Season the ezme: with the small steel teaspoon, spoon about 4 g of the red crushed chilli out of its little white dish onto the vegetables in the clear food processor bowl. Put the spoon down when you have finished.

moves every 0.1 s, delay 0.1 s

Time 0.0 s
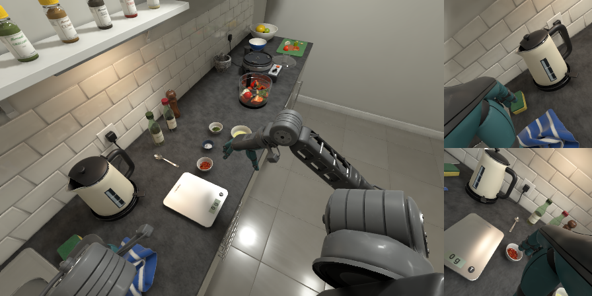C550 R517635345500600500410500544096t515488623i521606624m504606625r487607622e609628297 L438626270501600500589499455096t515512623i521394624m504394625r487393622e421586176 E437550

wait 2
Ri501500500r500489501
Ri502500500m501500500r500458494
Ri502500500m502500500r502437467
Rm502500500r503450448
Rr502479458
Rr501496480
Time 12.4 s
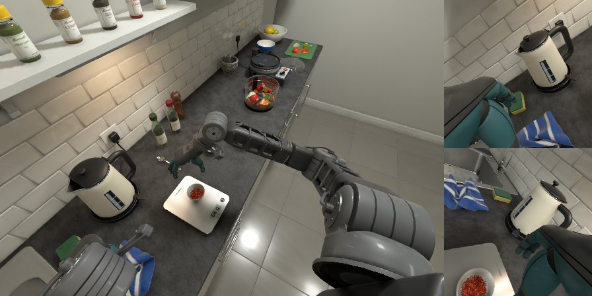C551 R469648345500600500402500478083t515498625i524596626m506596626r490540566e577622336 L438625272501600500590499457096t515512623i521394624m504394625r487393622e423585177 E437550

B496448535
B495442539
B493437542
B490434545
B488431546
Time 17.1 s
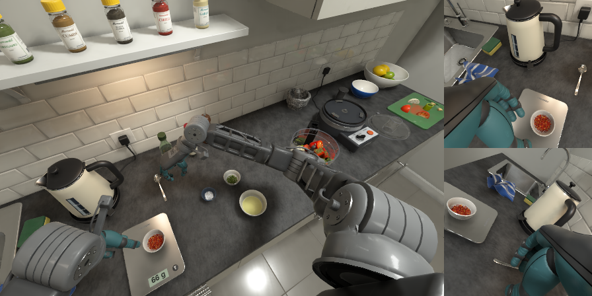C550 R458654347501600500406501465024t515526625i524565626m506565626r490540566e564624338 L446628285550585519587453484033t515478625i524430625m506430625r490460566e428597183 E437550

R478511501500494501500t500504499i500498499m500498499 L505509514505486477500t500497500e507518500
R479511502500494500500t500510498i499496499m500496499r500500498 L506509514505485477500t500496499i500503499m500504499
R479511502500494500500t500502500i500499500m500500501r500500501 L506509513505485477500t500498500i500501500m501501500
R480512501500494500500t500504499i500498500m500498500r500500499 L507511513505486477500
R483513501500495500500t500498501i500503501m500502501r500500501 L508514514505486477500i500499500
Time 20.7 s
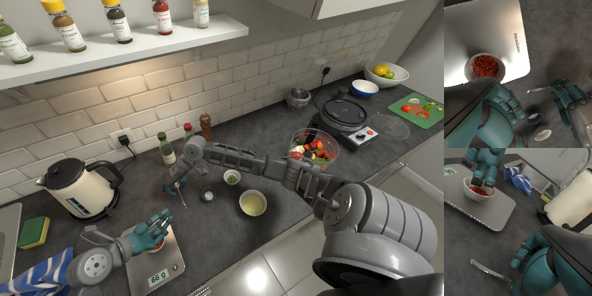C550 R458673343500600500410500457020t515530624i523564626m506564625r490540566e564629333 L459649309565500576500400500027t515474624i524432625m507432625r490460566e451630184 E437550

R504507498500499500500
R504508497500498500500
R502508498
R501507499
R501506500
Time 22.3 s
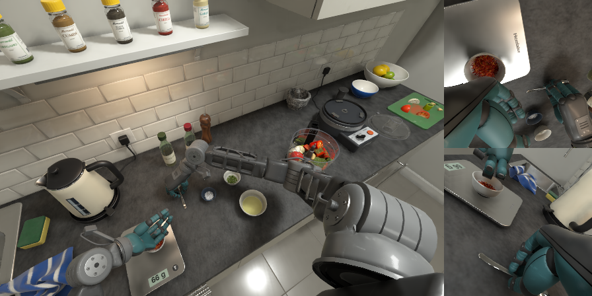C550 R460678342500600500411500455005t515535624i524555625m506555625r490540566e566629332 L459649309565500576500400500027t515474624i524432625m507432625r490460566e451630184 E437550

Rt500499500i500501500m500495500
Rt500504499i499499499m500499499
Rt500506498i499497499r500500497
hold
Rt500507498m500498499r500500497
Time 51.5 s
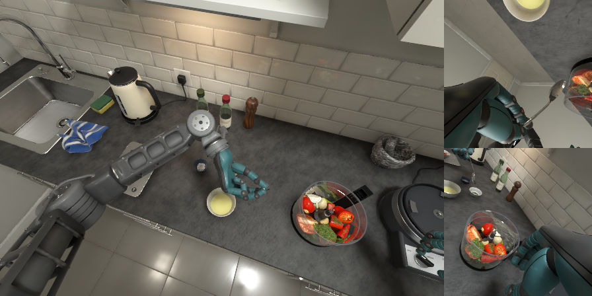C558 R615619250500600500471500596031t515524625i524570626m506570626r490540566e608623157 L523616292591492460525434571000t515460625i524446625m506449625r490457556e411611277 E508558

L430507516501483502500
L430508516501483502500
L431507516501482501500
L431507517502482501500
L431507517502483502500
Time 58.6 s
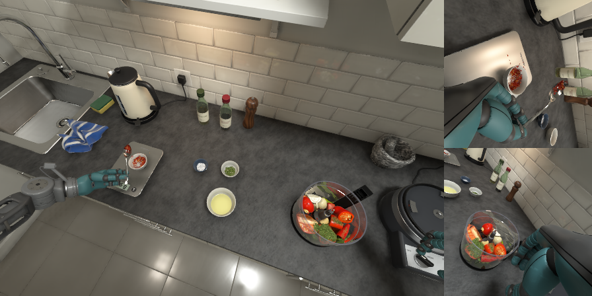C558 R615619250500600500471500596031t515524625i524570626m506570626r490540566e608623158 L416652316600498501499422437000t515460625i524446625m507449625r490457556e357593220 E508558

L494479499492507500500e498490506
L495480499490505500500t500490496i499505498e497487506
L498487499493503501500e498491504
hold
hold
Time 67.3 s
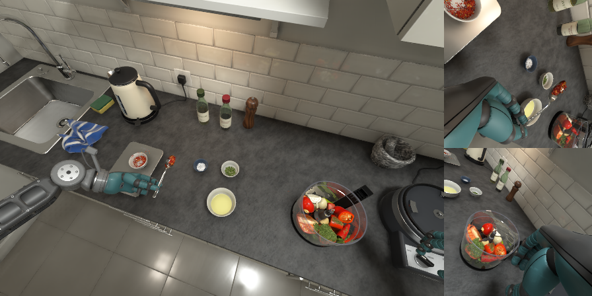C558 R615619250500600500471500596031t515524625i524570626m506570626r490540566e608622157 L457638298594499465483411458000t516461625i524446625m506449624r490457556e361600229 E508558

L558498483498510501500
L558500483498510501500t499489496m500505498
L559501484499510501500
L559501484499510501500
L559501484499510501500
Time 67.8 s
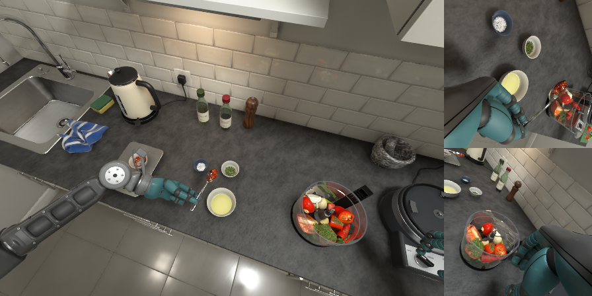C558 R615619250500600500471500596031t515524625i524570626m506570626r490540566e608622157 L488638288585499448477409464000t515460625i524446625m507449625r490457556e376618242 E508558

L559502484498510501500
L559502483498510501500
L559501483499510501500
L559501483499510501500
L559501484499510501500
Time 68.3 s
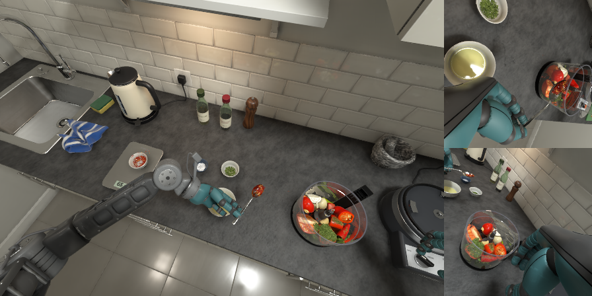C558 R615619250500600500471500596031t515524625i524570626m506570626r490540566e608622157 L518638278574499433472408472000t515460625i524446625m507449625r490457556e401629256 E508558

L559501484499510501500
L557500484498509502500
L550498486495508504500
L542496490492507507500
L531493494489506511500
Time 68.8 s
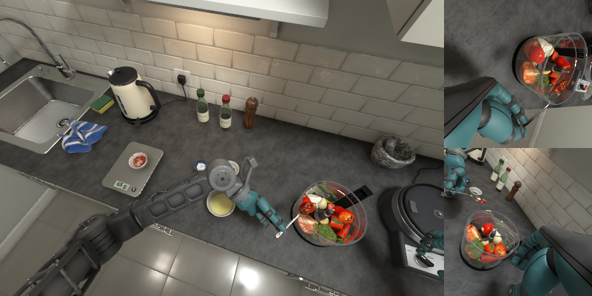C558 R615619250500600500471500596031t515524625i524570626m506570626r490540566e608622157 L544638270562497422472406481000t515460625i524446625m507449625r490457556e425631264 E508558

L522491497485504514500
L513488501482502518500
L506487503479501520500
L504485504478500521500
L504485504478500521500
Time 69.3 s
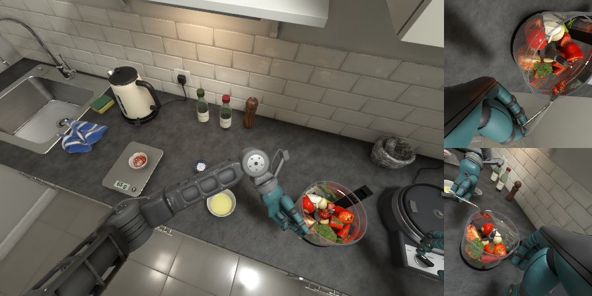C558 R615619250500600500471500596031t515524625i524570626m506570626r490540566e608622158 L555632269558489420502401514000t515460625i524446625m507449625r490457556e446622272 E508558

L506485504478498521500e522484508
L508487505479495521500e517482510
L511488506479493520500e512478513
L514488507480491520500e509475515
L516488508481489520500e506475515
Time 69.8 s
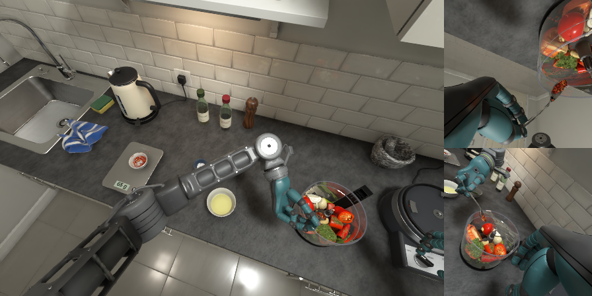C558 R615619250500600500471500596031t515524625i524570626m506570626r490540566e608623157 L560625272569484430534422552000t515460625i524446625m507449625r490457556e454612278 E508558

L517489507482488519500e505476513
L515491506485489516500e504480509
L512493505488492513500e504484506
L508495504491494509500e502490504
L505497503495496505500e501493503
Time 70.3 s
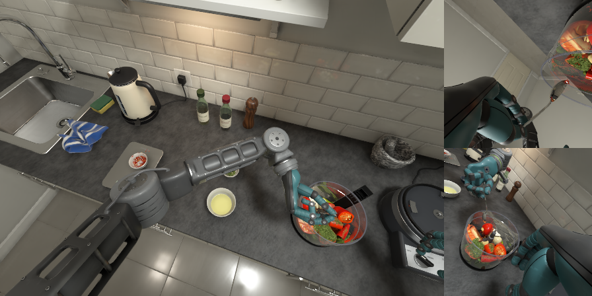C558 R615619250500600500471500596031t515524625i524570626m506570626r490540566e608623157 L568621276584491447543451576000t515460625i524446625m507449625r490457556e457603282 E508558

L502498501498498502500
hold
hold
hold
hold
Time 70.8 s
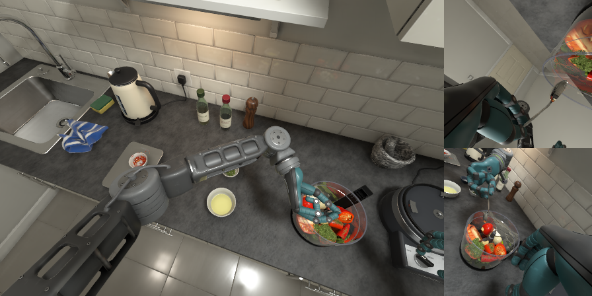C558 R615619250500600500471500596031t515524625i524570626m506570626r490540566e608623157 L569620276586492450542455579000t515460625i524446625m507449625r490457556e457602283 E508558

L497498500501502499500
L494496499503503497500e495494504
L488492499507505494500
L482489498511508492500
L474488499513509491500
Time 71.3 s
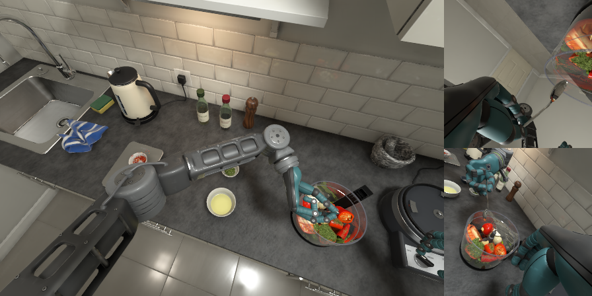C558 R615619250500600500471500596031t515524625i524570626m506570626r490540566e608622158 L565617276583490444543447573000t515460625i524446625m507449625r490457556e453599285 E508558

L466489501514509491500
L456493506514506493500
L449497509512502496500e449492507
L442502513510498499500e440492503
L437507517509496502500e437492497
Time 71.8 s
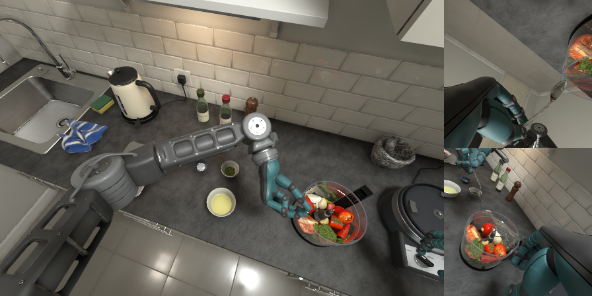C558 R615619250500600500471500596031t515524625i524570626m506570626r490540566e608623158 L543614278576495435542427554000t515460625i524446625m507449625r490457556e430595288 E508558

L434510519508494503500e436493491
L434510519508493504500
L433511518508493504500
L434510518508494504500
L434511519507494504500
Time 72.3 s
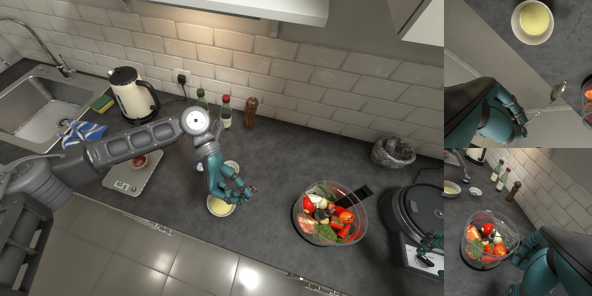C558 R615619250500600500471500596031t515524625i524570626m506570626r490540566e608622158 L513619287583508444540422548000t515460625i524446625m507449625r490457556e403592283 E508558

L434510519507493504500
L434511519508493504500e456485470
L434511519508493504500
L435511519508493504500
L436512518507493505500
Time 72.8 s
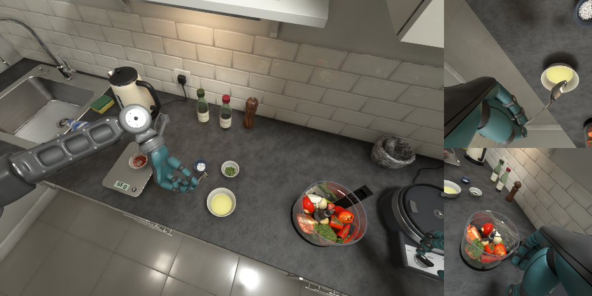C558 R615619250500600500471500596031t515524625i524570626m506570626r490540566e608622157 L478625298588521457539418542000t515460625i524446625m507449625r490457556e379586268 E508558

L439512517506494505500
L443513517506495505500
L449516517505496506500
L453518516503496507500
L457519516502497508500
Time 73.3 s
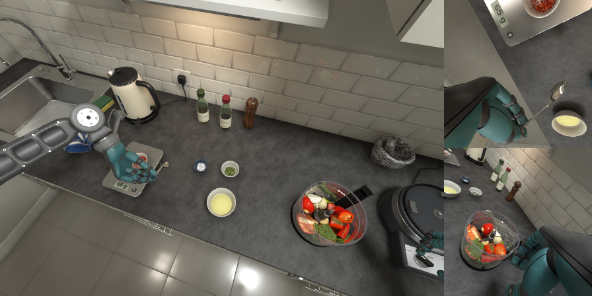C558 R615619250500600500471500596031t515524625i524570626m506570626r490540566e608623157 L445634309589534470543418537000t515460625i524446625m507449625r490457556e367582254 E508558

L459520515502498508500
L462520515502498508500
L464519514501498508500e501498502
L469516512501498507500
L475512510501499505500
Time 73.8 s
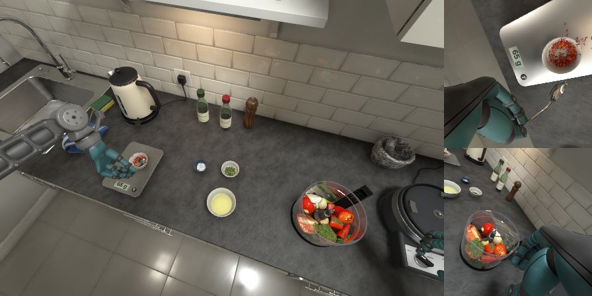C558 R615619250500600500471500596031t515524625i524570626m506570626r490540566e608623157 L424645317585546475553423536000t515460625i524446625m507449625r490457556e367582254 E508558

L482510506501499504500
L489506504
L494503502
L498501501500500501500
hold
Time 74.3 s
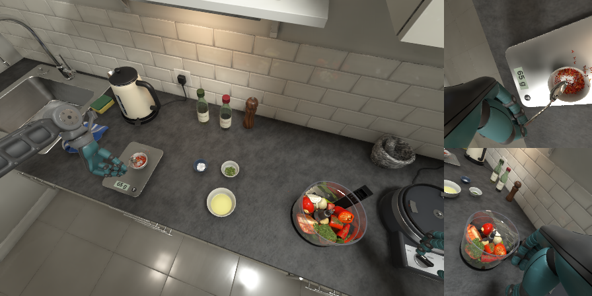C558 R615619250500600500471500596031t515524625i524570626m506570626r490540566e608623157 L417649320583550477556425536000t515460625i524446625m507449625r490457556e367582255 E508558

hold
L499504499502500501500
L497509498503500501500
L496511498502500501500
L497511499502500501500
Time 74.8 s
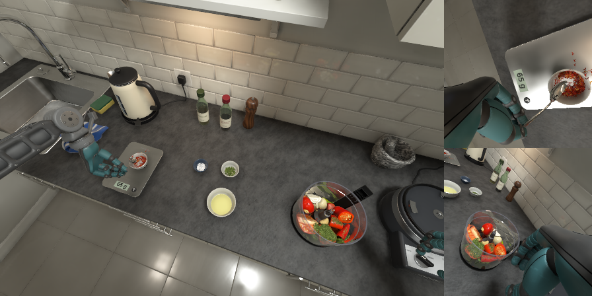C558 R615619250500600500471500596031t515524625i524570626m506570626r490540566e608623157 L416651320582552478557425534000t515460625i524446625m507449625r490457556e366582254 E508558

L498511500
L498511499501500501500
L499511500
L499511500
L500508501499501502500
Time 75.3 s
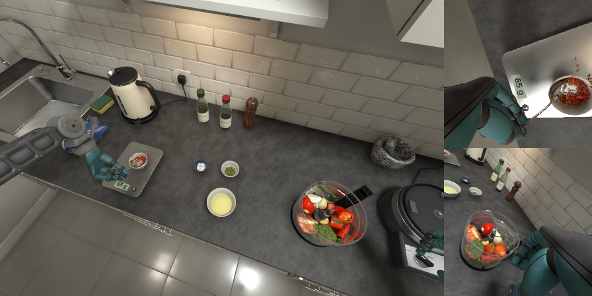C558 R615619250500600500471500596031t515524625i524570626m506570626r490540566e608623157 L415657319582554479558425533000t515460625i524446625m507449625r490457556e367584254 E508558

L501504502498503504500
L504500504498506505500
L505498505498507506500t501489497m499507497
L505498504498506505500
L505499503499504503500
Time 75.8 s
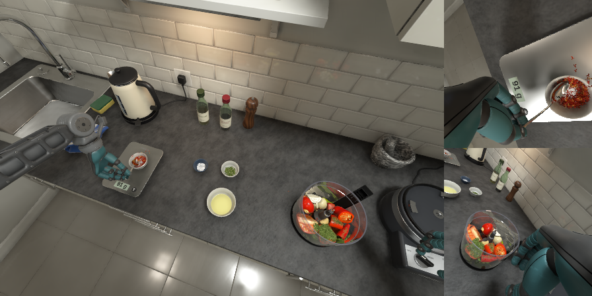C558 R615619250500600500471500596031t515524625i524570626m506570626r490540566e608623157 L416658321575559470566431530000t515461625i524446625m507449625r490457556e371585259 E508558

L505502502502501499500
L504504500505499496500
L503507497508496493500
L502508496511494490500
L501509495512493489500
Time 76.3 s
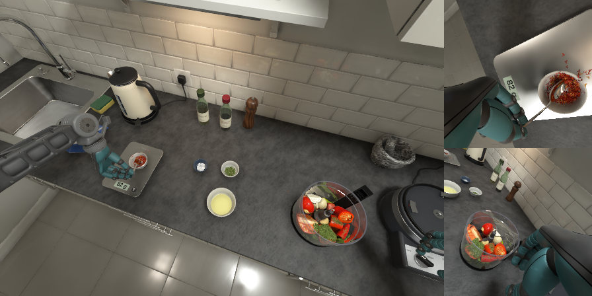C558 R615619250500600500471500596031t515524625i524570626m506570626r490540566e608623157 L419660321578558474563427526000t515461625i524446625m507449625r490457556e369585257 E508558

L501509495511493489500
L502508497510493488500
L502507498509494487500
L502506498508494486500
L502505498507494485500
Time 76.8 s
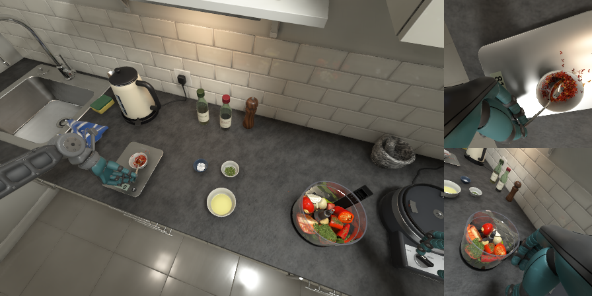C558 R615619250500600500471500596031t515524625i524570626m506570626r490540566e608623157 L420664320591540495541410517000t516461625i524446625m507449625r490457556e362584245 E508558

L502505498506494485500
L501505499506494485500
L501504499506494485500
L501504499506494486500
L500502499505496491500
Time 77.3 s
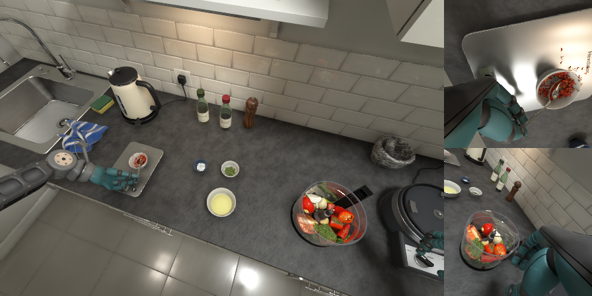C558 R615619250500600500471500596031t515524625i524570626m506570626r490540566e608623157 L421665320599514509513401509000t516461625i524446625m507449625r490457556e360586240 E508558

L498500498505498495500
L497498498505499497500
L497498497505499498500
L497496497507499498500
L496494496510499498500
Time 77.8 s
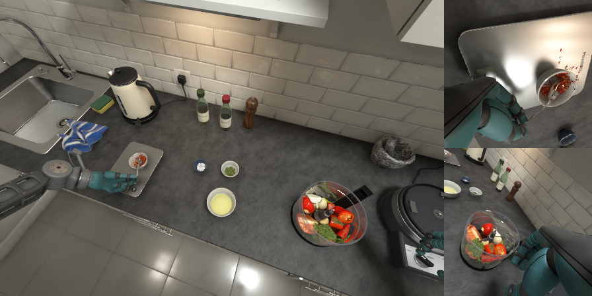C558 R615619250500600500471500596031t515524625i524570626m506570626r490540566e608623157 L420664319599505513505400500000t516461625i524446625m507449625r490457556e359584237 E508558

L495493496511500499500t499489496m499506496
L496493497512500500500
L496493498513500501500
L497494498513502501500
L495494500514505501500
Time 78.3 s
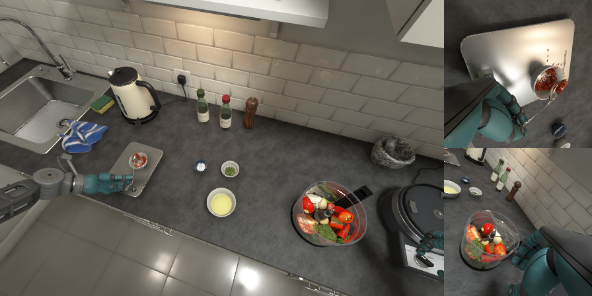C558 R615619250500600500471500596031t515524625i524570626m506570626r490540566e608623157 L418661317599501514504402481000t515461625i524446625m506449624r490457556e357581234 E508558

L494494501515507501500
L493494501515508501500
L494494502514507501500
L496495502513505500500
L497496502512504500500
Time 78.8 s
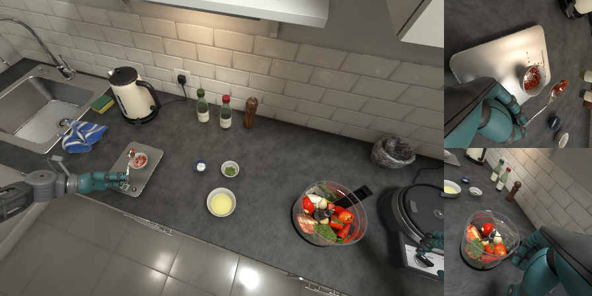C558 R615619250500600500471500596031t515524625i524570626m506570626r490540566e608623157 L415658318600501502502411454000t515461625i524446625m506449624r490457556e357581232 E508558

L497496501511503500500e500512493
L498492502510503500500e499508491
L497490501508503500500e499504494
L497485501504503499500
L497482501499503500500
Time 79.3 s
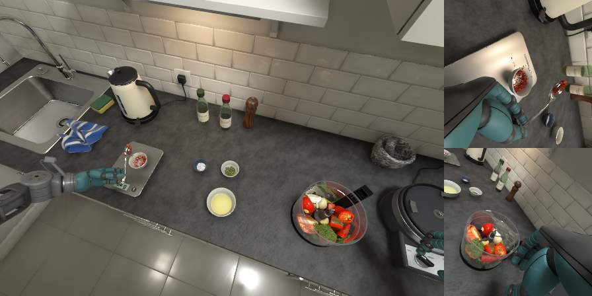C558 R615619250500600500471500596031t515524625i524570626m506570626r490540566e608622158 L414654318600500497498420440000t515461625i524446625m506449624r490457556e356583229 E508558

L498480499494502500500
L498479498491502500500
L499486498
L500495499497501500500
L500500499499500500500m499505497
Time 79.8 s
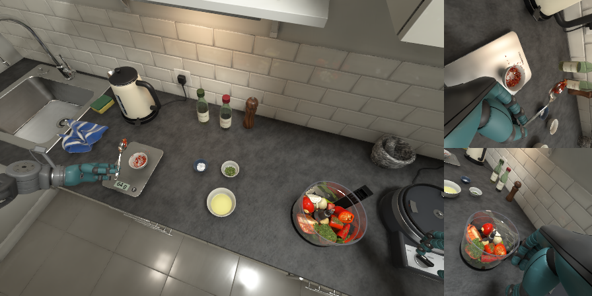C558 R615619250500600500471500596031t515524625i524570626m506570626r490540566e608623157 L413645317600500493496415447000t515461625i524446625m506449624r490457556e356577230 E508558

hold
hold
L500501500
hold
hold
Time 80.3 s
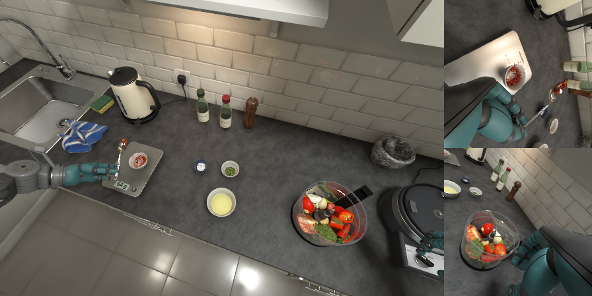C558 R615619250500600500471500596031t515524625i524570626m506570626r490540566e608623157 L413645317600500493496415448000t515461625i524446625m506449624r490457556e356577230 E508558

L505499498500501500500
L512498496500502500500
L521496492499504501500
L530494488498506501500
L541493484498508501500
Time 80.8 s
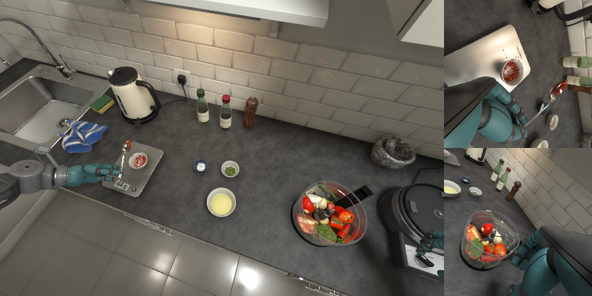C558 R615619250500600500471500596031t515524625i524570626m506570626r490540566e608622157 L419644314599501489495414449000t515461625i524446625m506449624r490457556e355576230 E508558

L549492480497509500500
L554491478497510500500
L555491478497511501500
L556492479497511501500
L557493479497510501500
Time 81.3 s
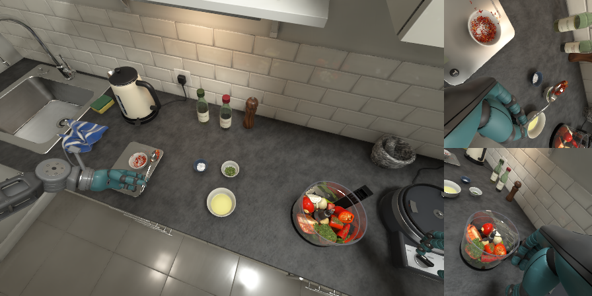C558 R615619250500600500471500596031t515524625i524570626m506570626r490540566e608622157 L445640303596501472487412455000t515461625i524446625m506449624r490457556e357582231 E508558

L558495479497510500500
L558497480498510500500
L559499482498510501500
L559500482499510501500
L559500483499510501500e529535528
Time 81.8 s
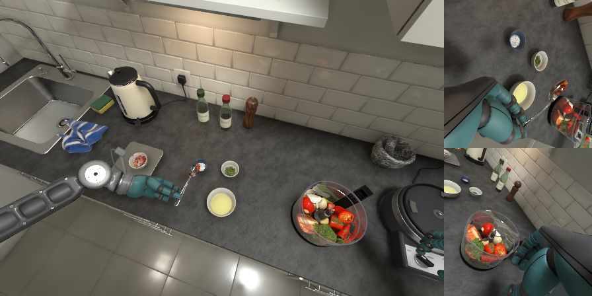C558 R615619250500600500471500596031t515524625i524570626m506570626r490540566e608622157 L472638293590500456481410461000t515461625i524446625m506449624r490457556e363598238 E508558

L559501482498510501500e533531531
L560501483498510501500t498489496m500505498
L560501482499510501500
L560501482499510502500
L559501483499510502500
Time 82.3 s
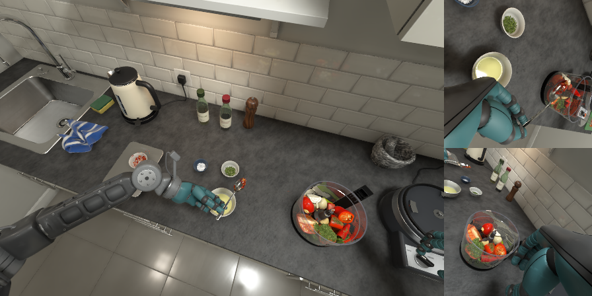C558 R615619250500600500471500596031t515524625i524570626m506570626r490540566e608622157 L507638281579500439475409468000t514460625i524446625m506449625r490457556e386617256 E508558

L559501483499510501500
L559501482498510501500
L560501482498510501500
L558500483498509502500
L552499485496508504500
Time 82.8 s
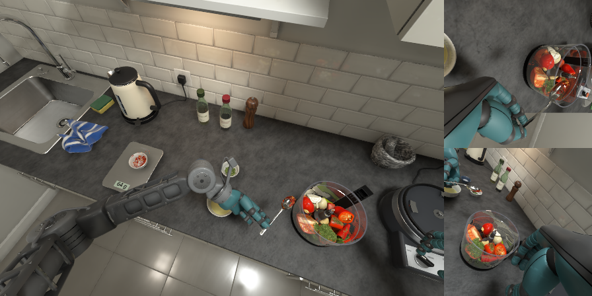C558 R615619250500600500471500596031t515524625i524570626m506570626r490540566e608622158 L534638272567499426472407475000t514460625i524446625m506449625r490457556e410624266 E508558

L544497488493507506500
L534494492489505510500e545489515
L525491496486504514500
L515488500482502517500
L508486502479501520500
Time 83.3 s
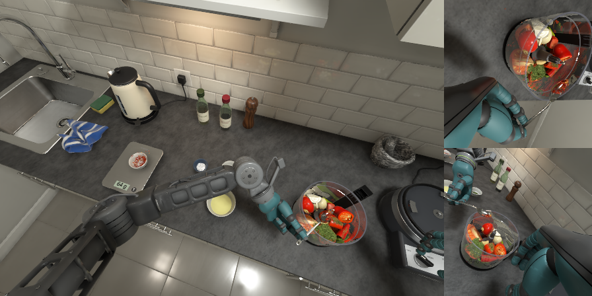C558 R615619250500600500471500596031t515524625i524570626m506570626r490540566e608622157 L556635266558495418487401497000t514460625i524446625m506449625r490457556e439620275 E508558

L504485504478500521500
L504485505478499521500
L506486505478497521500
L508487505478496521500
L512487506479493520500e518486505
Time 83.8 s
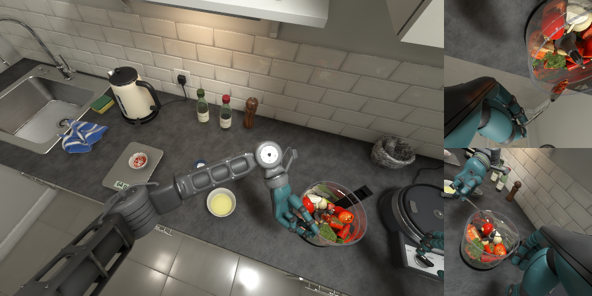C558 R615619250500600500471500596031t515524625i524570626m506570626r490540566e608623157 L559628268562487423521408532000t514460625i524446625m506449625r490457556e450615277 E508558

L515488506480490520500e512479510
L516488507481489520500e509475512
L517489507482488519500e508475511
L515491507484489517500t500489496e506480508
L512493506487491513500e505484506
